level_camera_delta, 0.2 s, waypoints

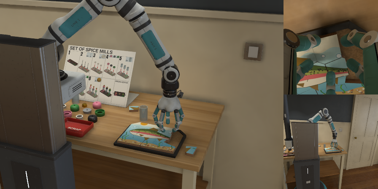R 115 734 1344, -1 100 0, -1 0 -100, 62, tips 0 -39 146, 37 -12 146, 22 30 147, -24 33 146, -38 -12 146. Base. Camera 781, 0 40 92, 100 1 0

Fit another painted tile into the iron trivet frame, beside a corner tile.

R513492477500482500502t500499500i501499500m501502500r500500500l500500500 B500500500
